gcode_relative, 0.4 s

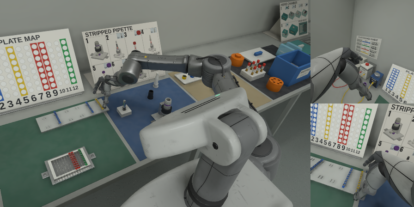R 750 -53 53, -1 41 -91, 100 0 -1, 65, tips 10 -4 134, 16 106 135, 7 47 80, -11 44 71. L 476 394 391, 77 -14 -62, -40 -86 -31, 104, tips 9 10 133, 25 -112 135, 6 -113 135, -11 -113 131. Base. Camera -60 221 765, 61 -45 -65, -51 -85 11

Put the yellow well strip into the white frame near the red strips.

T1 G91 G1 X-0.2 Y-0.1 Z-4.7
